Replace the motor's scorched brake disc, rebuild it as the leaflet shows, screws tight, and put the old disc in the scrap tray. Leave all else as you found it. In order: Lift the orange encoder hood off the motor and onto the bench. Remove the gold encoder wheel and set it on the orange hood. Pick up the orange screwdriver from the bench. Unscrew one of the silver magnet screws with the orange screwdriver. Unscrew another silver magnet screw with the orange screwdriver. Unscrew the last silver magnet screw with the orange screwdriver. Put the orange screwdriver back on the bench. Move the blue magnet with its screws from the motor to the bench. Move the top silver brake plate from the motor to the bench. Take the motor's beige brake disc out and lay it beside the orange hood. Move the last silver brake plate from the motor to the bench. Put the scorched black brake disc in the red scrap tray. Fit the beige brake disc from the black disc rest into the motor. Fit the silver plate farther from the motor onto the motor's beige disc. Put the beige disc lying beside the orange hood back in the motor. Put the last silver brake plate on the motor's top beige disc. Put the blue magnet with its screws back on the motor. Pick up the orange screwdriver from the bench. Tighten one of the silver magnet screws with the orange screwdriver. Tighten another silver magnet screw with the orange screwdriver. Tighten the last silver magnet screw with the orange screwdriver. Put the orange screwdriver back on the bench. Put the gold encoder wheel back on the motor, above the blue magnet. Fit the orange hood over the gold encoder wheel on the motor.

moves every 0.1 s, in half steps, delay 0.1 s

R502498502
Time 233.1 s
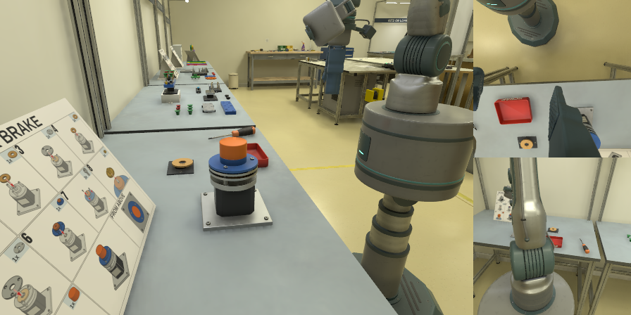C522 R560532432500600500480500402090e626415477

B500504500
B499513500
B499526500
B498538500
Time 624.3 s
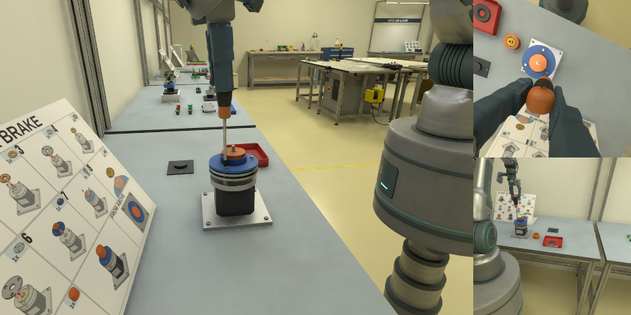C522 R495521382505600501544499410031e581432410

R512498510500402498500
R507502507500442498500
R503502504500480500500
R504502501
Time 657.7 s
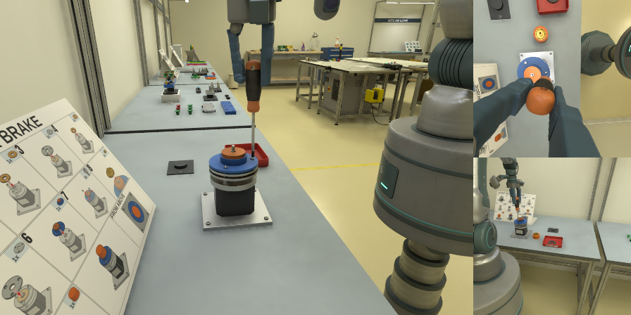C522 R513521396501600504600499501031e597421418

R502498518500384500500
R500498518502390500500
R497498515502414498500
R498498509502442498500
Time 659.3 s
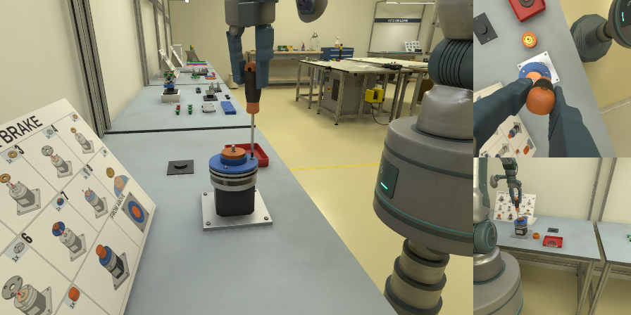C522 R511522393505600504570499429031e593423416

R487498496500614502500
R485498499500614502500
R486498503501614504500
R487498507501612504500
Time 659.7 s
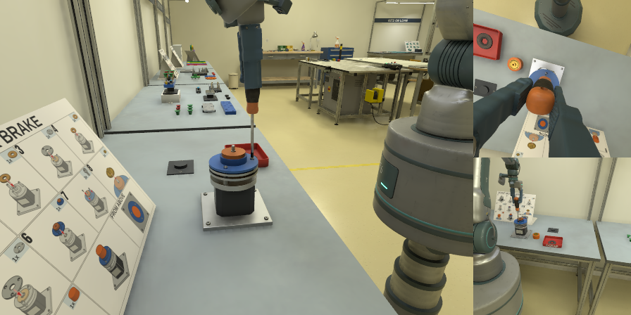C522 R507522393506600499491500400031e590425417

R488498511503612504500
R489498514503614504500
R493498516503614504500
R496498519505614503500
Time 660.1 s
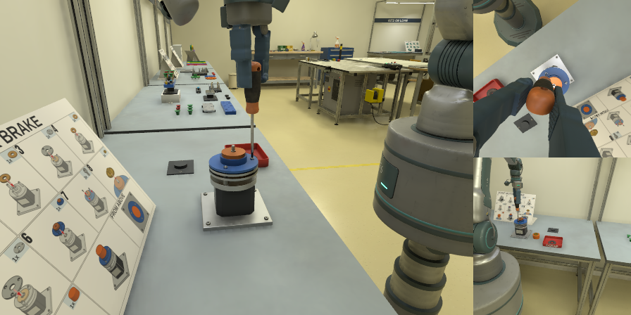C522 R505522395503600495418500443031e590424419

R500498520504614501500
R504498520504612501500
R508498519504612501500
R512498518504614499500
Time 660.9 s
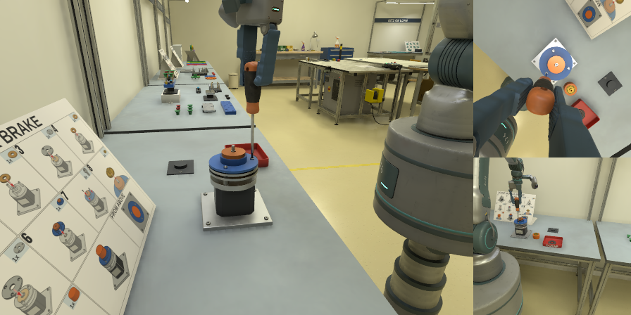C522 R507522401495600497444500583031e596421421

hold
hold
R503496504
R500494502504490499500
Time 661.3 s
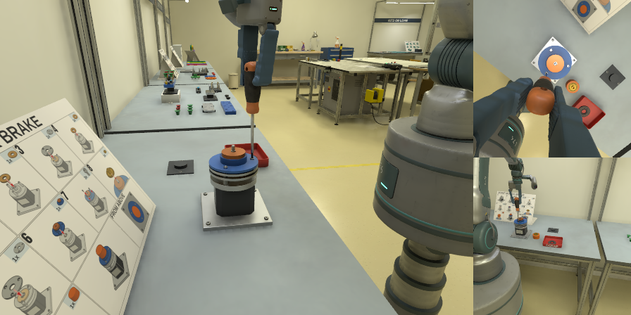C522 R507522401496600498445500584031e596421421

R495492497502450500500
R493494493502406500500
R492496489500386500500
R493496487498384500500
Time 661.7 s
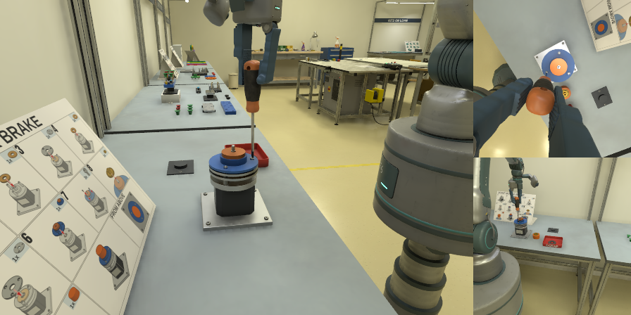C522 R505521399499600497408500539031e593423420

R497496484498384500500
R503498483498384500500
R507498484498384500500
R509496486498384500500
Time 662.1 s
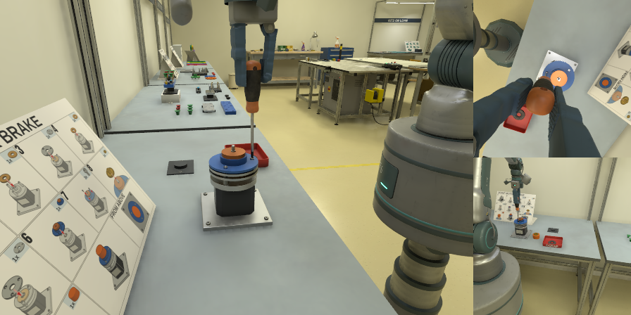C522 R504521395502600497412500453031e591424418

R514496487498384498500
R517496491498384498500
R517496495496384499500
R520496498496384499500
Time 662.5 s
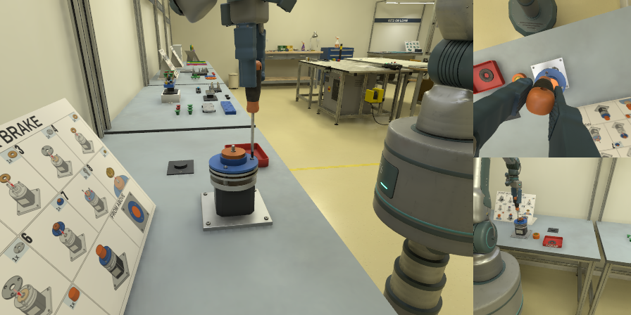C522 R507521393504600499481500402031e591424417

R521498502498384498500
R519496504500384498500
R518496507500384498500
R518498511498384498500
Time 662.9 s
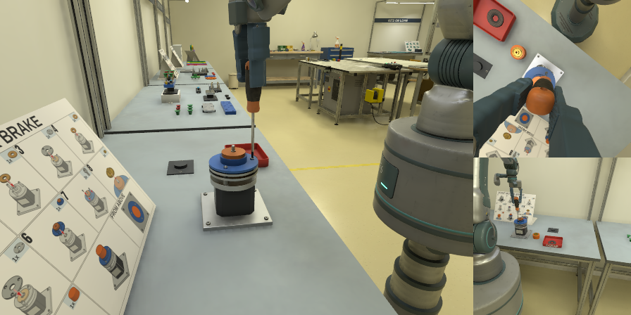C522 R511521393504600502564499423031e594423417

R515498515498384498500
R512496518500384498500
R508496519502384498500
R504498520502386498500
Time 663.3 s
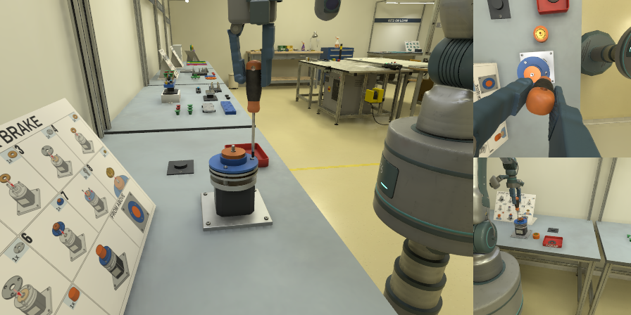C522 R513521396501600504600499501031e597421418

R500498518500386498500
R497498517500388498500
R499498515500412500500
R500498510502442500500
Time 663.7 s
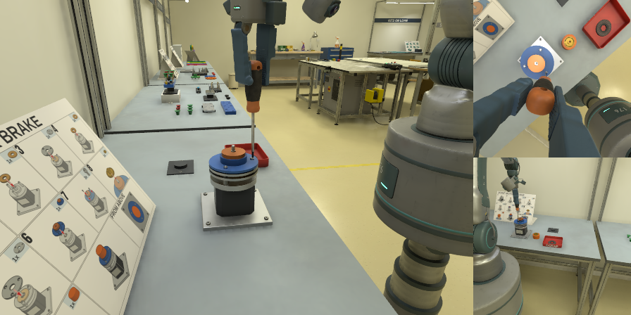C522 R512521400498600503570499572031e599420420

R501500506502470500500
R500504502
R502504502
hold
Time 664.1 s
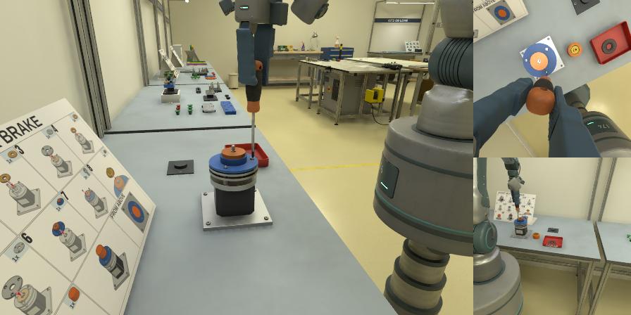C522 R511521400497600503559499581031e599420420

hold
R506506499502532500500
R509506494502564500500
R511506492502578500500
R511502492502582498500
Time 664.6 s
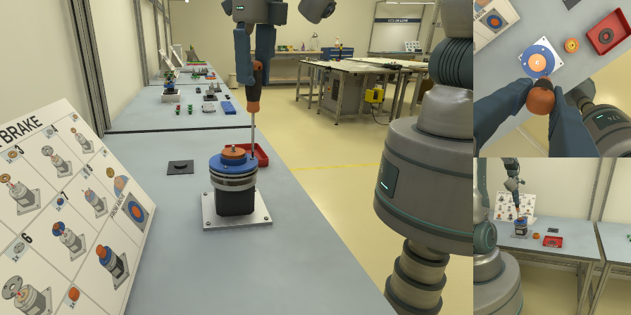C522 R512522399498600504581499559031e598420419

R508500490500586498500
R506500489500586498500
R504500487500584498500
R502500487500584498500
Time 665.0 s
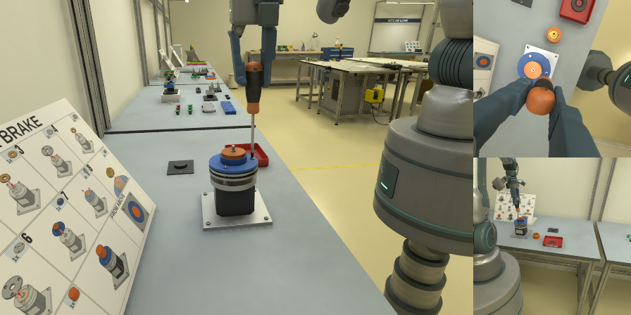C522 R513522396501600505600499500031e597421417

R500500488500586500500
R498500490498586500500
R495500493498586500500
R493500493498586500500
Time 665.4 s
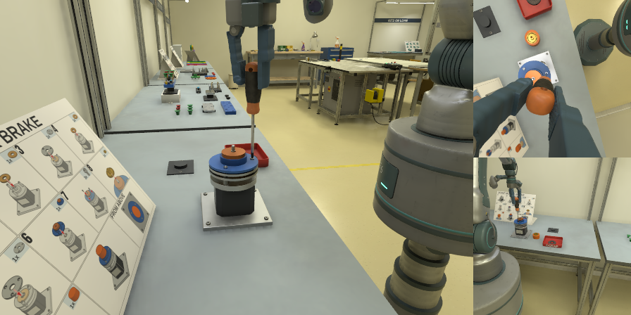C522 R511522394503600504580500440031e594423417

R491500496500584500500
R491500498500584500500
R490500500498586502500
R490500502500586502500
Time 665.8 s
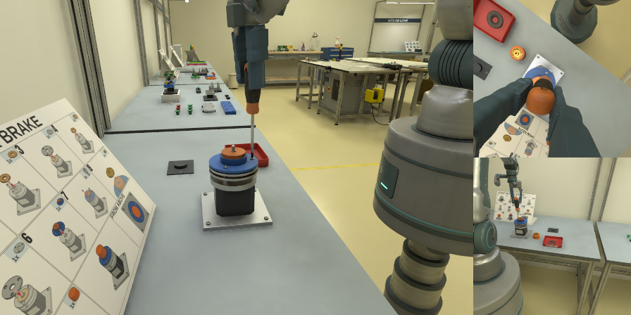C522 R509522393506600501529499404031e591424417

R490500502500586502500
R491500504500584502500
R491500508500584502500
R492500510500586502500
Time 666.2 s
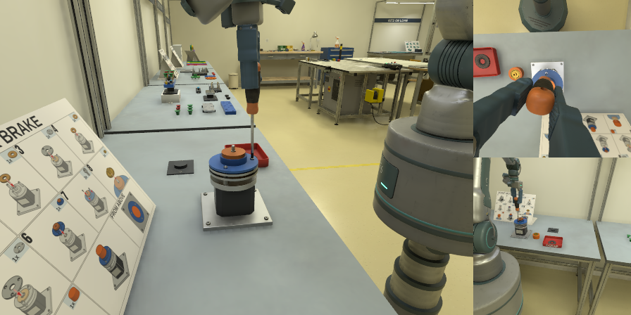C522 R506522393505600498467500406031e590425417

R492500512502586502500
R494500511502584502500
R496500513502584502500
R499500515502586502500
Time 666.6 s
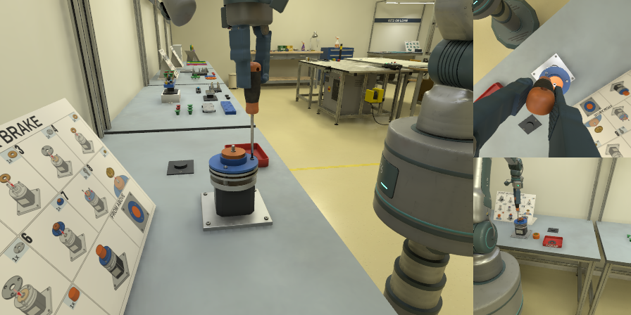C522 R504522395503600495417500444031e590424419

R501500516502586502500
R503500516504584501500
R505500515504584501500
R507500515504586501500
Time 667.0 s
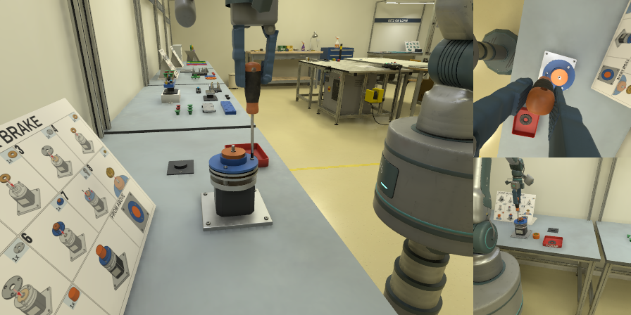C522 R504522398499600495400500504031e592423420

R509500515504586499500
R511500512504582499500
R510500510502564500500
R507500507502544500500
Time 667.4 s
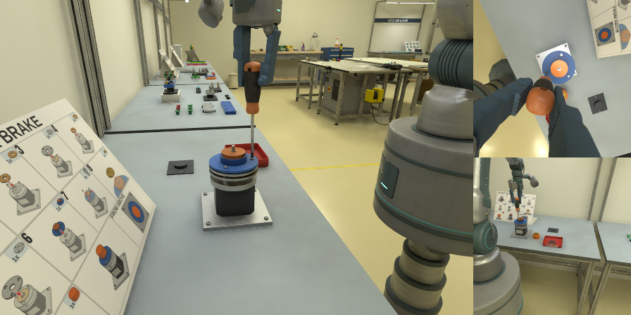C522 R506522400497600497420500559031e595422421

R507500505502534500500
R507500505502532500500
R507500505502532500500
R507500505502530500500
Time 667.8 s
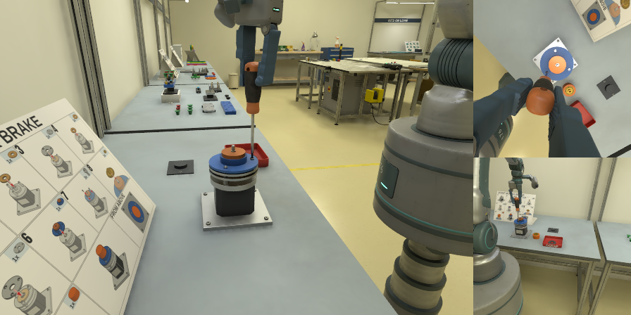C522 R506522401496600497435500576031e595421421

R505500503502520500500
hold
R503500504502506500500
hold
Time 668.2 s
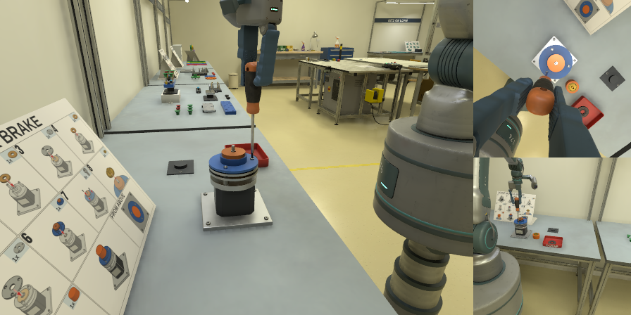C522 R507522401497600498443500582031e596421421

R503500504502502500500
R500500502502492500500
R500498500502482500500
R500498502502484502500
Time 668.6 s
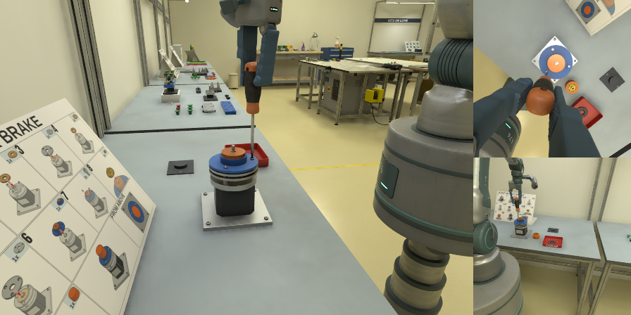C522 R506522401497600498438500578031e595422421

R502498502
hold
hold
R503478504
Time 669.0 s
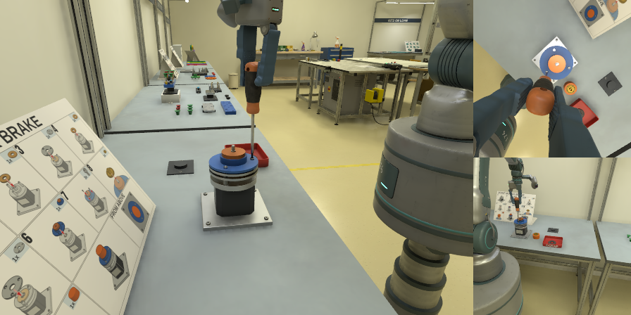C522 R506522401497600498436499576031e595421421

R503456504500498500500
R502442508498490500500
R501446514494476501500
R494470534487450507500
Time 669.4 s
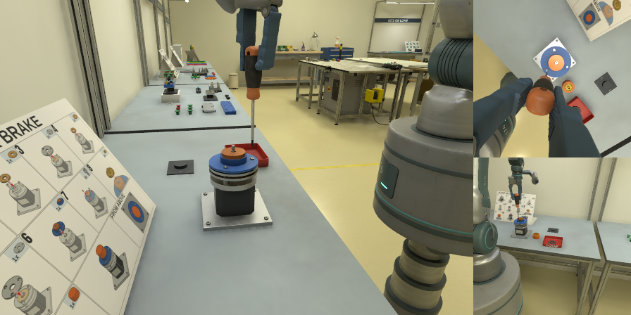C522 R506512402497600496429500570031e598420422

R490498551480426512500
R484512562479414518500
R478514565483412526500
R475518572488414533500
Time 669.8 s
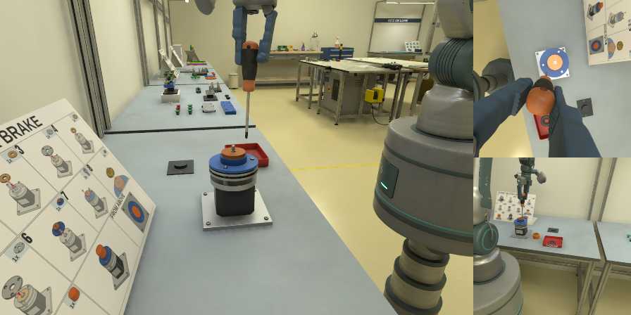C522 R502513414492597479401495516031e598420430

R473522579492416540500
R470526585499418545500
R467530590505422546500
R464534599512426549500
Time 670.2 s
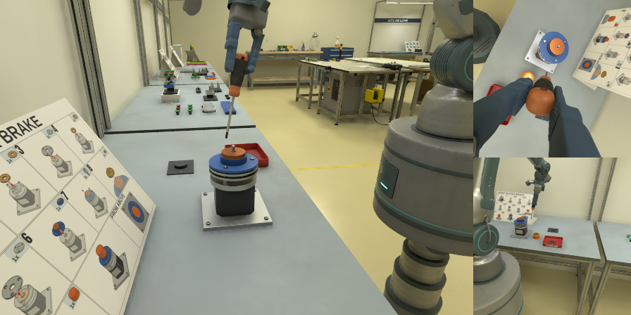C522 R495520433478592468416465457031e595421438

R466538605516430550500
R469540610522436549500
R471544610527442546500
R475546611531448543500
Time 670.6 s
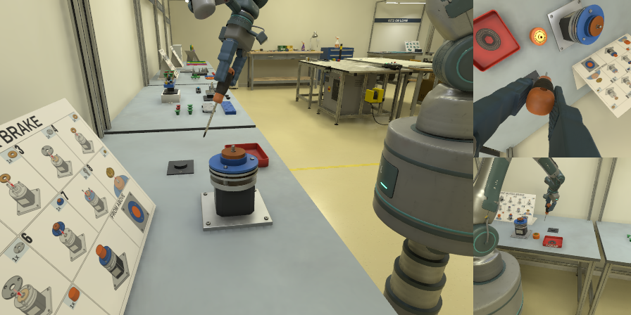C522 R487529457462586467463453420031e590426449

R479546610534452540500
R483548611538456535500
R487550611541458531500
R493552609542462526500
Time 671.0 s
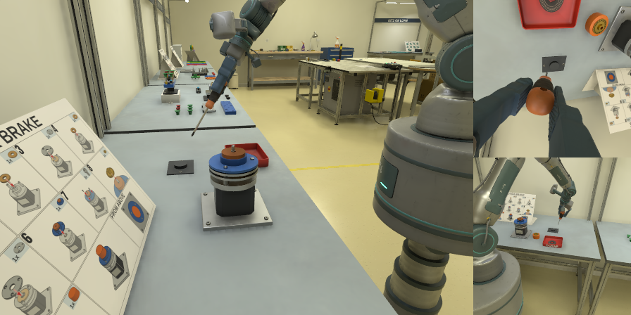C522 R483540482449582474505473404031e585432460

R497552609541466524500
R501552608543468520500
R504552605542470516500
R513548589534476510500
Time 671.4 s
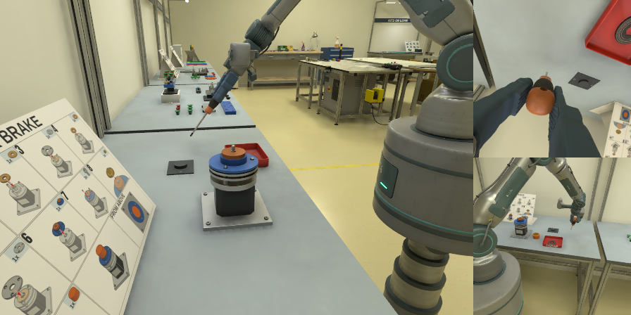C522 R483552506442580485531505405031e581440472

R524540569527482503500
R535530544518490497500
R542522528511498492500
R549526523508504488500
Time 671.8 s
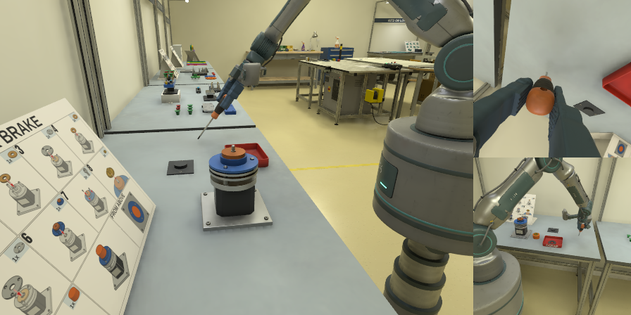C522 R490560518444582492539518410031e582444478

R554532524507504482500
R559544529509504476500
R561554531512506469500
R557564532513504465500
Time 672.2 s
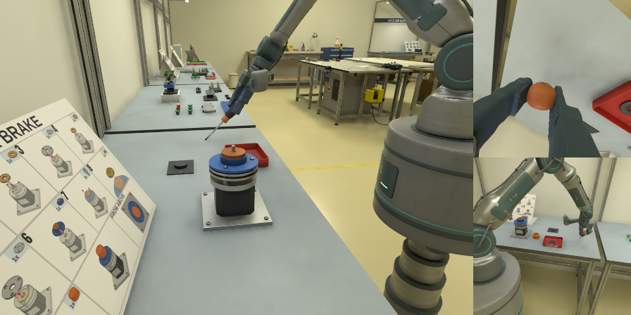C522 R501569525455590499538518409031e582445480

R553568530515504460500
R546570526515506460500
R535564522515506464500
R526554517514506469500
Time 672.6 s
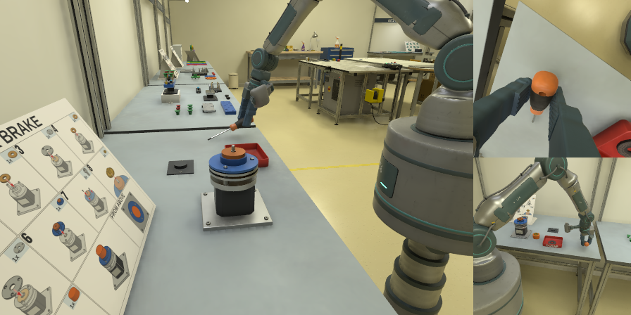C522 R510584531479597509539517410032e576453483

R517542513511504475500
R509532506509502482500
R505524503506502487500
R504514499
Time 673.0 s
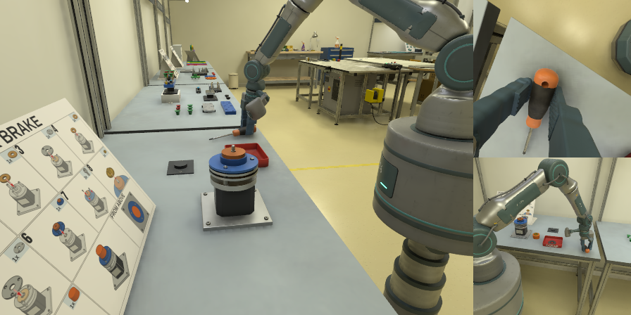C522 R513592534491599515539517409031e571459483

hold
R504504497501500496500
hold
hold
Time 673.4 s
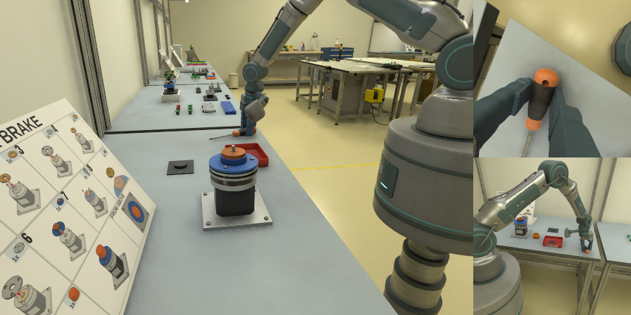C522 R513592534492598516539518410031e571459483

R502496498500500500500
hold
hold
hold
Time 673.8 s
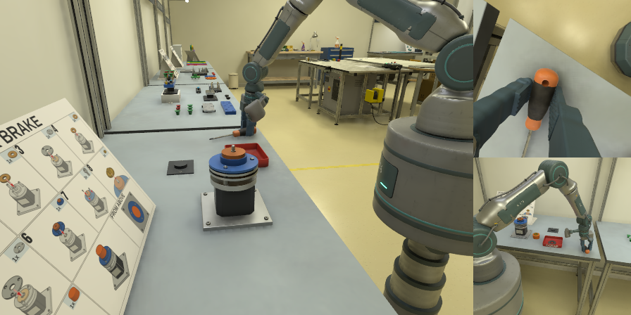C522 R513592534492598516539518410031e571459483

R500498498500500500524
hold
hold
hold
hold
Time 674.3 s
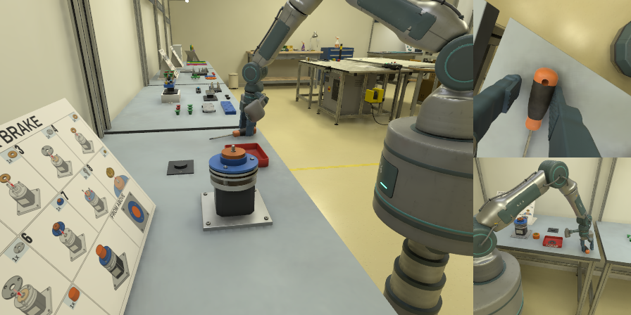C522 R512592534492598516539518410055e570459483

R505482493500500498500
R509464486
R509442476501498496500
R511424465500494492500
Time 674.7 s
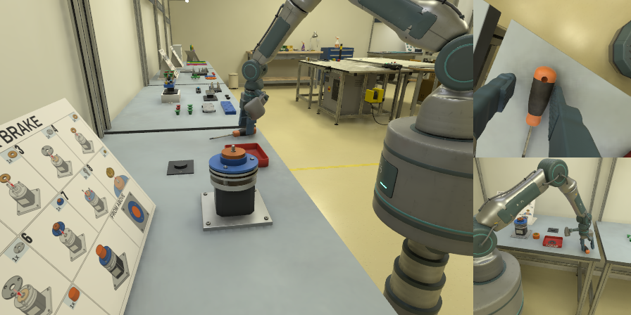C522 R513587532494599516539517410055e573454480

R512442438504482477500
R516478407508468458500
R521500398514460446500
R527500409522458445500
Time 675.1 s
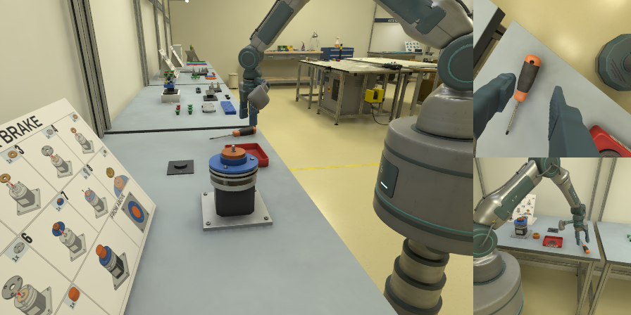C522 R516578517512597520557510419055e568450467

R528492425527456450500
R524484436532454455500
R514478446535452462500
R504476450539450468500
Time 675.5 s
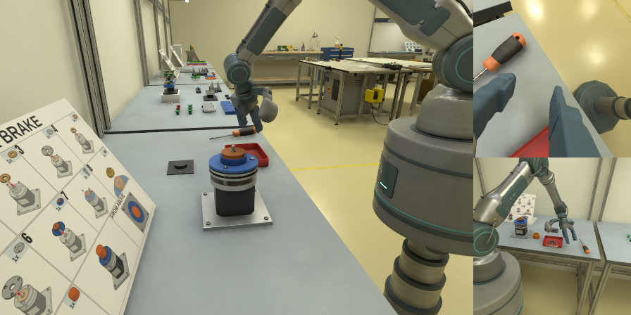C522 R521577501532582548583500444055e560452451

R494476450540450476500
R484476448539450482500
R476478441538448486500
R471482434535448493500
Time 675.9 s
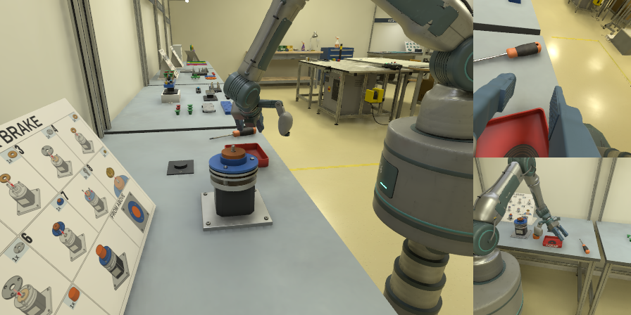C522 R519572490519558579598497479055e557454433

R467486425532446498500
R465490417531446502500
R467496405527444505500
R471502394522444508500
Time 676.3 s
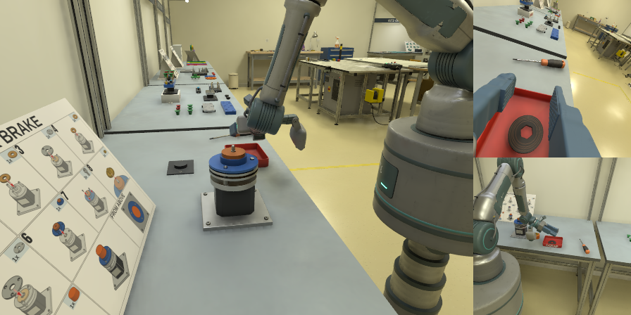C522 R511569473483536592598497519055e555458415

R479508392518446509500
R488510398514452507500
R494510420507462507500
R499508443505472505500
